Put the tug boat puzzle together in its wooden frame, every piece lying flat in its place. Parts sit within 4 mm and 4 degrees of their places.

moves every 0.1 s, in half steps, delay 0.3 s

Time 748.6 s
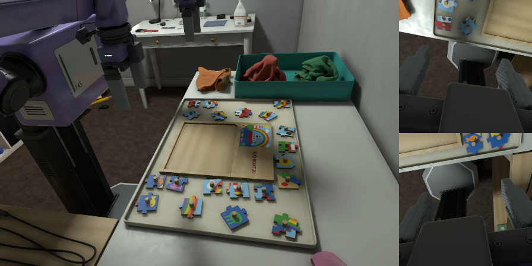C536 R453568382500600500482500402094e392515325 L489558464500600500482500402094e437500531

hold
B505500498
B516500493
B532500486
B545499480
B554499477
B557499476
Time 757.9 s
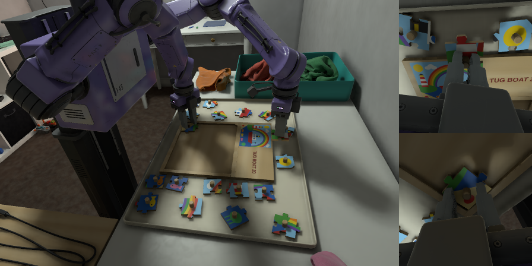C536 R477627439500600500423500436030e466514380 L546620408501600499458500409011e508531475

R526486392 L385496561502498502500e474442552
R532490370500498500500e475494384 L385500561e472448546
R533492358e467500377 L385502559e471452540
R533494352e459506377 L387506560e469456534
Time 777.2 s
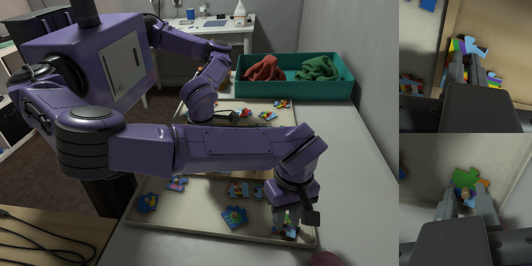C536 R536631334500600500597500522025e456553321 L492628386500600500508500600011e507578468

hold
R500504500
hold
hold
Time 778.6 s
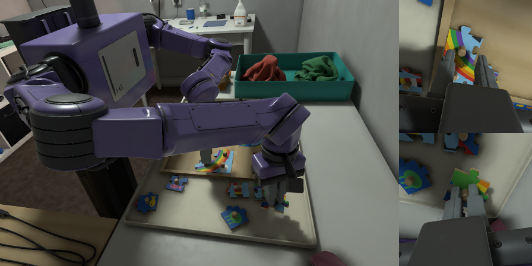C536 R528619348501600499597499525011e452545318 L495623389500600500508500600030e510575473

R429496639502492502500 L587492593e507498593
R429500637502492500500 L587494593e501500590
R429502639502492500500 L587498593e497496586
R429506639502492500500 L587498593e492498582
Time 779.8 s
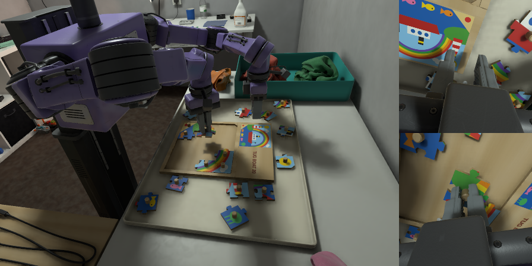C536 R490620420500600499592500538011e470536346 L541622439500600500508500600030e507575517

R498518500 L519514517
R500510498
L502500502500500498500
R500500500
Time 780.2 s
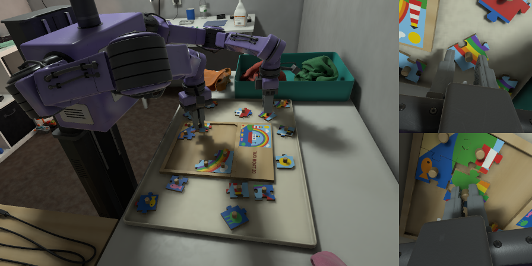C536 R487623425500600500592500539011e472537349 L550625449499600500508500600030e506576520

hold
R500500500 L500502498
R500510500 L500512498
R500522500500498500500 L500524498
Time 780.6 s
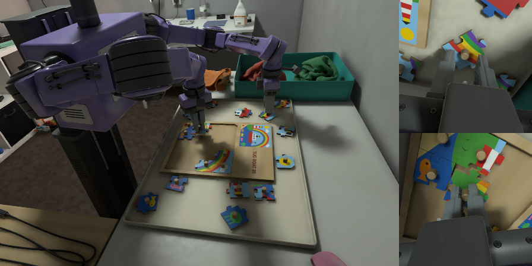C536 R487624425500600500592500539011e472538349 L551626450500600500508500600030e505577520

R500526500 L500528500
R500522498 L502524500500500500495
R500516498 L500514500
R498514500 L500508500500500500481
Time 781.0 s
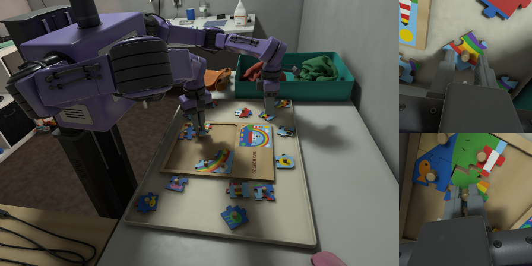C536 R487626425500600500592500540011e473539349 L551629450500600500508500600030e505578520

R498510500
R500508500 L500504500
hold
hold
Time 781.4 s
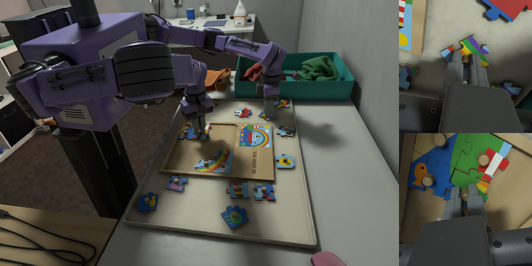C536 R487629425500600500592500540011e473540350 L551631450500600500508500600011e505578520

R502502500500500500519 L500480500
R502498500 L498458498e504486502
R500480500 L487444489500494500500e508480499
R500462496 L472448474500486500500e511480491
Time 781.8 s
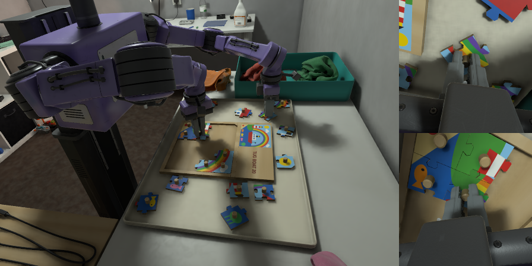C536 R487630425500600500592500540011e473541350 L551631450500600500508500600011e505578520

R512458479500496500500 L451458454500476500500e513480483
R525466456500492500500 L436470439500468500500e516480473
R546478425500488500500 L425484426500460502500e517484467
R560484402500484500500 L418490420500456502500e517488459
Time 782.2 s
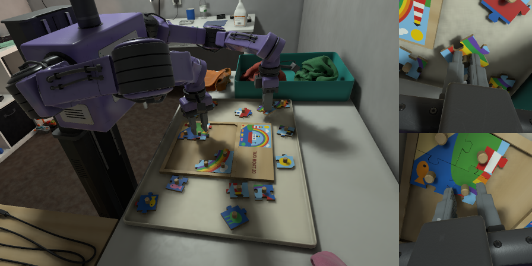C536 R488625424500600500591500541030e472538348 L547621446501600500501500600011e507574519

R573490381498480500500 L414494417500454500500e518490449
R578490372498476500500 L412498417500456500500e518486443
R582494366500476500500 L414502417500456500500e517488437
R583498364500476500500 L416506419500454502500e515488433
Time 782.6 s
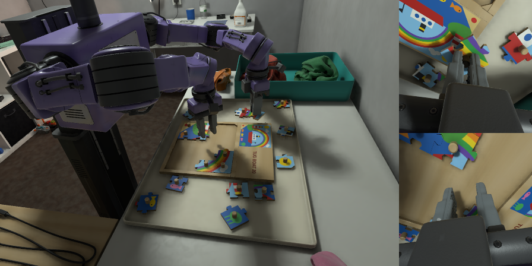C536 R498622408500600500587500549030e466539335 L533619431501600500474500597011e510572512

R583504364500476500500 L422508424500458502500e511492435
R580508368498476500500 L429508432500462500500e507494436
R576514375498478500500 L446506448500472500500
R569518389498480498500 L463508465498480500500
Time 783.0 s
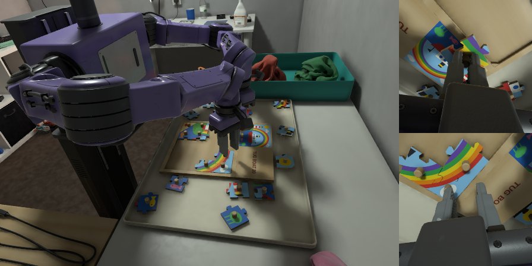C536 R512621387500600500580500560030e460543326 L519619418500600501451500587011e512570503

R555522416498484498500e496530494 L481516483
R538522443498488498500 L492524493
R520516471 L498520500500498500500
hold
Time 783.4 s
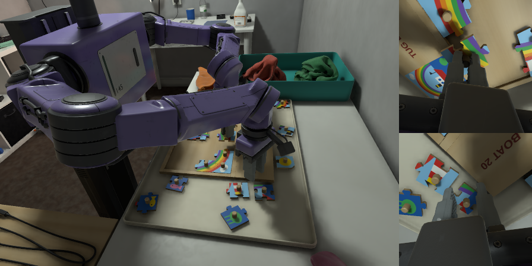C536 R525624364500600500571500571030e456548321 L510621409501600500437500578011e513569493

hold
hold
hold
R502512500 L502512500
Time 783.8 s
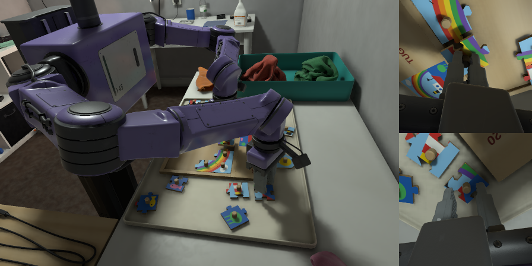C536 R529626359500600500568500574030e456552321 L509624408500600500436500577011e513571492

R504524500 L502522500
R502528500 L502526500
R502524500500500500495 L500522500e496518500
L500518500e496516500
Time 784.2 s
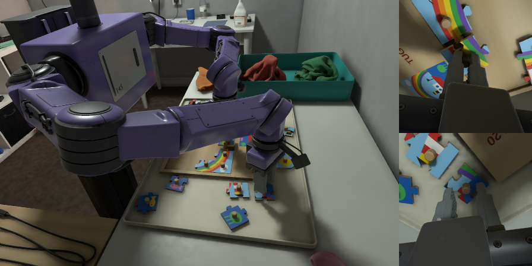C536 R529628359500600499568500574030e457553322 L509626408501600500436500577011e513572492

R500508502500500500482 L498514500e496514500
R500504500 L500510500
L500508500
hold
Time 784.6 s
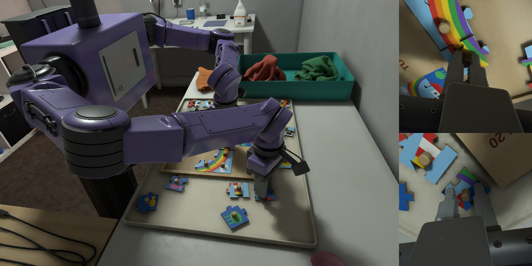C536 R529631359500600499568500574011e457554322 L510629408500600500436500577011e512574492

hold
R500482500 L500500500500500500519
R498460502500502500500 L500496500
R492446505500518500500 L500480500
R479452512500538500500e489474491 L502462502
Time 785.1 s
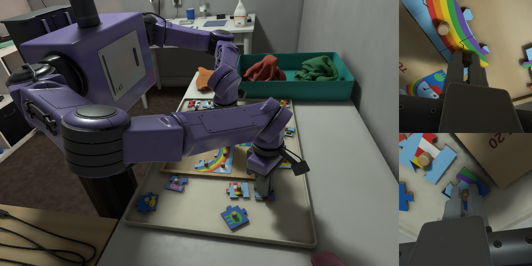C536 R529631359500600499568500574011e457554322 L510630408500600500436500577011e512575492

R464464521500566500500 L510460505500498500500
R452472528500588500500 L522470506500494500500
R443480534502606502500e479454490 L535482511500490500500
R439488537502616502500e482458495 L549488514500486500500
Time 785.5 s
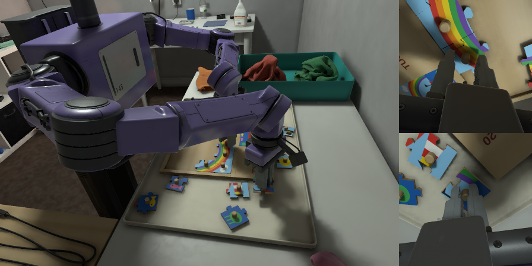C536 R527623360501600499578500562011e455548320 L510626408500600500436500577030e513571492

R437494539502620502500e482460497 L559492519500484500500
R437496539500622502500e484454501 L565494519500482500500
R435496539500622502500e486456503 L567496519500482500500
R435496539500622502500e487454507 L565496519500480500500
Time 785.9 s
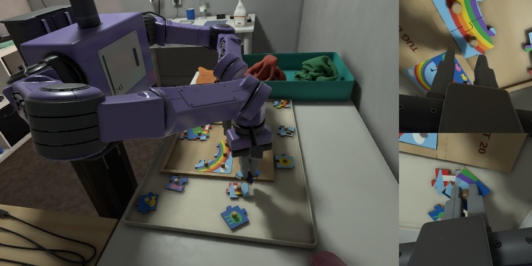C536 R517619366500600500600500501011e451540319 L517622410500600500431500572030e513569495

R435500539500622500500e489452511 L567498519500480500500
R437500539500622500500e491450515 L567498521500480500500
R437502541500622500500e494450522 L567498521500482500500
R437504539502622502500e496448526 L567500521500482498500
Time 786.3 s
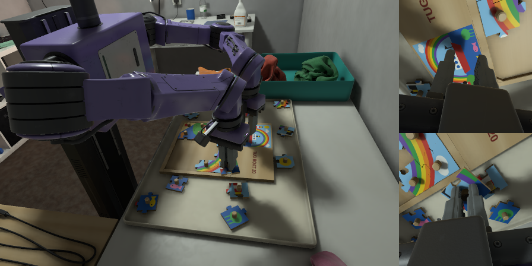C536 R506619373500600500578500438011e449534319 L527622414500600500424500565030e513569496

R437506539502622502500e498446532 L567502519500482498500
R437506537502620500500e497444538 L567504519500482498500
R441506538500614500500e501448542 L565506519500482500500
R445506532500602500500e501452542 L565506519500480500500
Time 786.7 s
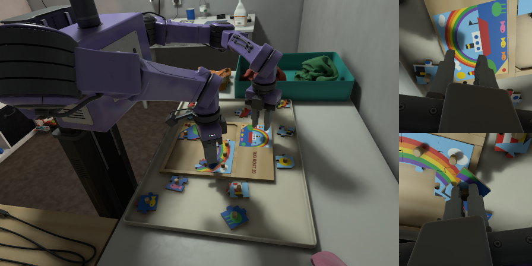C536 R493619381500600500503500400011e448522324 L541622418500600500416500554030e513568497

R460504525500578502500e501462536 L561510517500482500500
R473506516500554500500e502474528 L555514516500484498500
R485514509500528500500 L541516511500488498500
R494522504502512500500 L529516508500492498500
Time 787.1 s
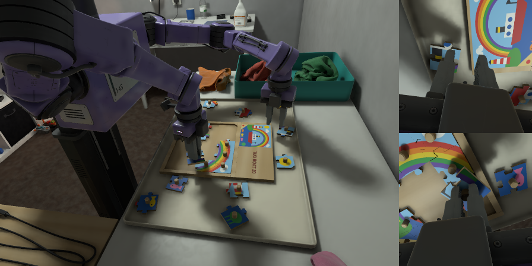C536 R484620386500600500444500417011e448514330 L552623421499600500411499545030e514568496

R498520502 L516512505
R500510500
L500500500
hold
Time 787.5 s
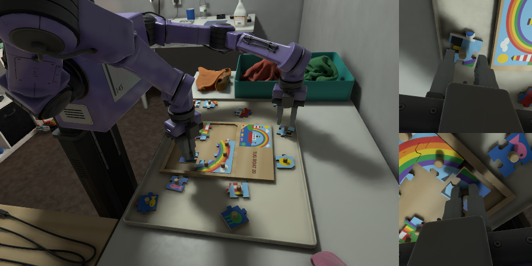C536 R480623389500600500425500434011e449511335 L560625424500600501407500537030e514569493

hold
R500510500 L500512500
R500520500 L500524498
R498526500 L498530500e496520498
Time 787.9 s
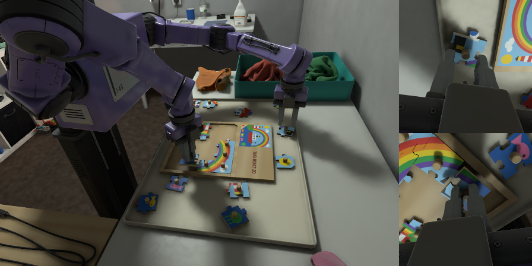C536 R480624389500600501425500434011e450512335 L561626424500600500407500537030e513569493

R500522500 L500524500500500500495
R500516500 L500514500
R500512500 L500506500500498500482
R498510500 L498502500
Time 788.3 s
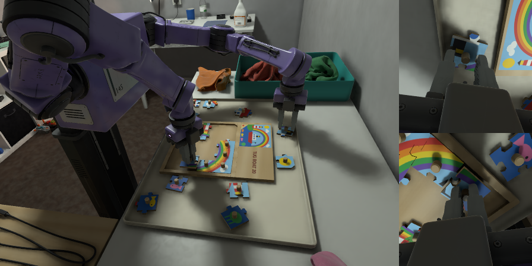C536 R480628389500600501425500434011e452514336 L561630424500600501407500537030e513572493

R500508500 L500504500
hold
R500502500
hold
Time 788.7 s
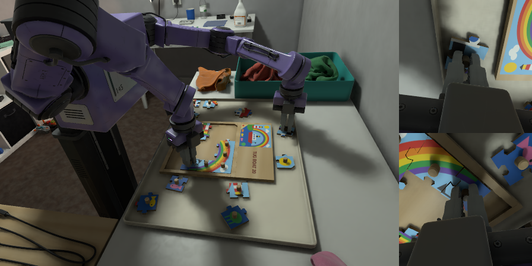C536 R480630389500600501425500434011e453514337 L561631424500600501407500536011e513572493

hold
R500500500500500500519 L500480500
R500496500 L496458500500502500500
R500480500 L480442496500512500500
R502462500e479486486 L458446493500524500500e503484518
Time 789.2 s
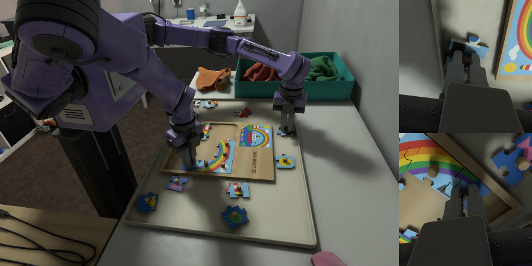C536 R480630389500600501425500434011e453514337 L561631424500600501407500536011e513572493

R511460493e475490482 L429458487500540500500e500494524
R521470482e480498478 L407470481500554500500e498502526
R536484469e486508479 L387484477500566502500e498504522
R549490460e490514475 L376490474502572502500e497508516
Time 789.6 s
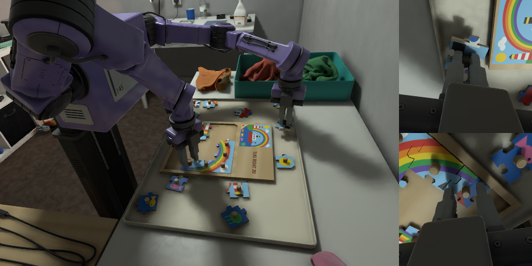C536 R480626389500600501425500434030e450512335 L556622423501600500411500545011e514568496

R558494452e494520475 L369498476502574502500e498510506
R564494447e498522478 L368500474502576502500e498514498
R566496445e502524480 L370504474500576502500e497516490
R568500445e505524484 L372506474500574502500e498520480
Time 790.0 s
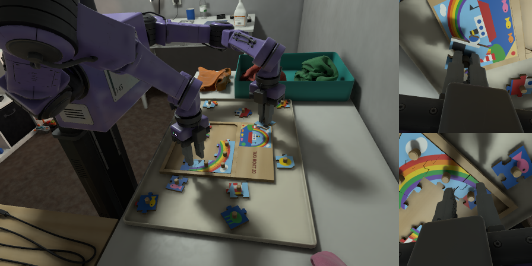C536 R487623383500600501425500434030e448515330 L536618419501600500436501577011e513569499

R566502445e509526487 L379510477500570502500e498520474
R566504445e511528491 L391510478500562502500e496520470
R562508449e515528493 L417510484500548502500e496516474
R555516456e518528497 L443512490500532500500e498516480
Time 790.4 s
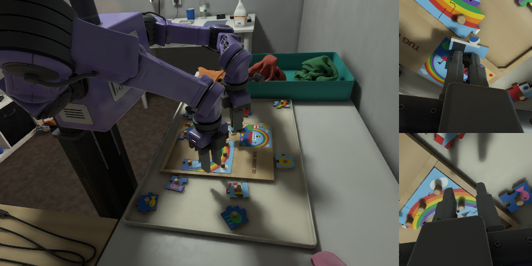C536 R498622374500600501425500434030e448518327 L515619414501600500472500596011e513571498

R543518467e516524499 L470518496500518500500
R530518478e514520501 L486524497
R515510487e508510501 L496518500
Re504504500
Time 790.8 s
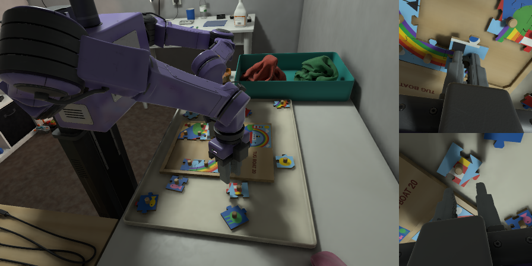C536 R509624365499600501425500434030e451523326 L499621411501600500505500600011e512575493

hold
R500500502
hold
R500502500 L502502500
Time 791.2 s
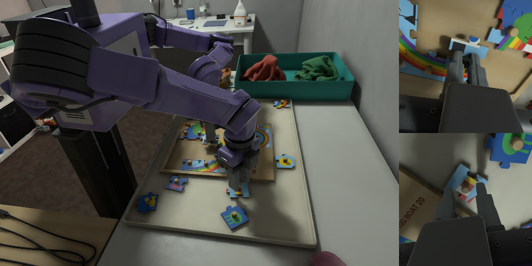C536 R513626362500600501425500434030e452526326 L497624411500600500509500600011e511577493

R500512500500502500500 L502512500
R498522500 L500522500500502500500
R500526502 L500526500
R500524502500500500495 L500522500
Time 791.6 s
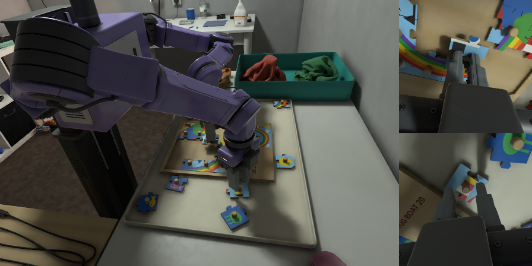C536 R513626362500600501425500434030e453526326 L497624411500600500508500600011e511577493

R500516500 L500518500
R500508500500500500482 L500514500
R500502500 L500510500
R500502500 L500506500
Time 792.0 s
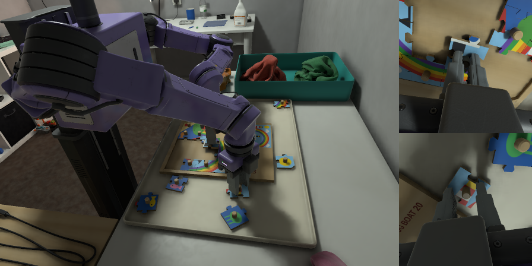C536 R513631362500600501425500434025e454528327 L497628411500600500509500600011e511580493

L500504500
hold
hold
R500480500e490494495 L500502500500500500519
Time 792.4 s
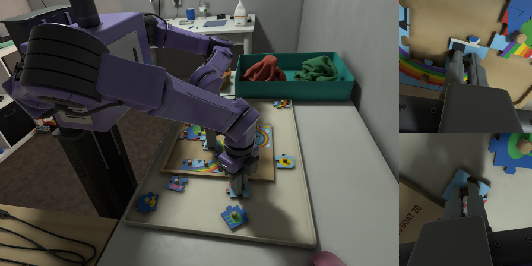C536 R513631362500600501424500434011e455528327 L497630411500600500509500600011e510580493

R500458504500498500500e484484495 L500498500
R499442518500490500500e484476499 L500480500e502494498
R493446540500478500500e493476508 L502460502e506482500
R489458569500462500500e507482519 L517458515e507478513
R485472591500448500500e520488530 L540466531e506478533
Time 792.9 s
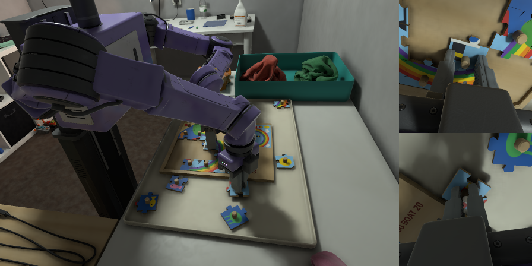C536 R514627362500600501425500434011e452526326 L497630410500600500509500600030e510580493

R486482611500438500500e531494538 L568476551e502484556
R485488619500434500500e539500545 L591482569e494490574
R482494625500432500500e544506552 L608488582e488494581
R480496625500430500500e546510556 L618490589e484494581
